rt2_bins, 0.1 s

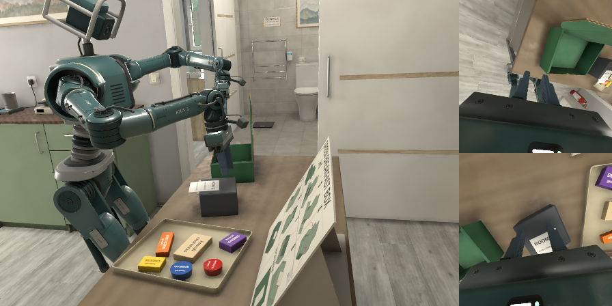R 507 -318 128, 16 -3 -99, -24 -97 0, 44. L 486 191 183, -1 -35 -94, 0 -94 35, 24. Base. Camera 556 -1370 522, -4 95 -31, 100 2 -6

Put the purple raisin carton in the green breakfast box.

0 129 106 127 128 127 118 153 128 128 128 128 128 128 199 128 128 128
